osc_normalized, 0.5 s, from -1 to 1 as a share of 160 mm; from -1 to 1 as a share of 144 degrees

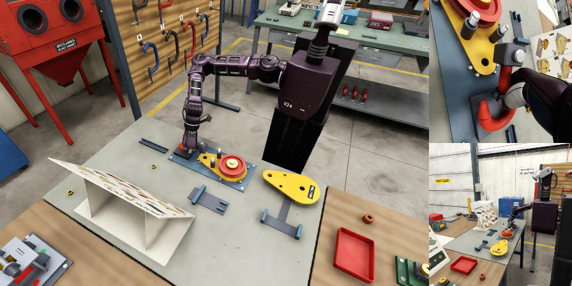R 426 -337 40, -9 -37 -93, 73 61 -31, 0, tips 12 40 101, 18 38 102, 4 41 100, -8 36 48, -19 35 42. Base. Camera 951 142 787, -59 -39 -71, -57 82 2

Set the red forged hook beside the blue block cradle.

[0.004, 0.034, -0.010, 0.134, -0.018, 0.023, 1.00, 0.000, 0.000, 0.000, -0.003, -0.007, -0.007, 0.000, 0.000, 0.000, 0.000, 0.000, 0.000, 0.000, 0.000, 0.000, 0.000, 0.000, 0.000]
